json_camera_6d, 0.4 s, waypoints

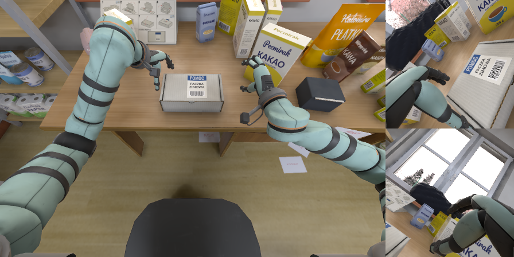R 162 -165 450, -24 -37 90, 0 -93 -38, 59, tips 13 3 105, 18 75 106, 4 75 105. L -96 -175 483, 8 43 90, -38 85 -37, 81, tips 12 11 103, 18 -90 104, 4 -91 105. Base. Head 0 48. Camera 1250, 0 -47 -88
{"right": {"position": [0.162, -0.165, 0.450], "rotation": [-0.970, 0.087, -0.226, 0.005, -0.926, -0.377], "gripper": 0.059, "thumb": [0.013, 0.003, 0.105], "index": [0.018, 0.075, 0.106], "middle": [0.004, 0.075, 0.105]}, "left": {"position": [-0.096, -0.175, 0.483], "rotation": [0.921, 0.313, -0.233, -0.382, 0.848, -0.367], "gripper": 0.081, "thumb": [0.012, 0.011, 0.103], "index": [0.018, -0.090, 0.104], "middle": [0.004, -0.091, 0.105]}, "base": [0.000, 0.000, 0.000], "head": [0.002, 0.839]}

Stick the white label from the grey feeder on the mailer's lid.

{"right": {"position": [0.166, -0.167, 0.447], "rotation": [-0.973, 0.086, -0.214, 0.003, -0.923, -0.385], "gripper": 0.060, "thumb": [0.013, 0.003, 0.104], "index": [0.018, 0.075, 0.106], "middle": [0.004, 0.076, 0.105]}, "left": {"position": [-0.172, -0.169, 0.453], "rotation": [0.924, 0.306, -0.228, -0.374, 0.844, -0.385], "gripper": 0.081, "thumb": [0.012, 0.011, 0.103], "index": [0.018, -0.090, 0.104], "middle": [0.004, -0.090, 0.104]}, "base": [0.000, 0.000, 0.000], "head": [0.003, 0.839]}
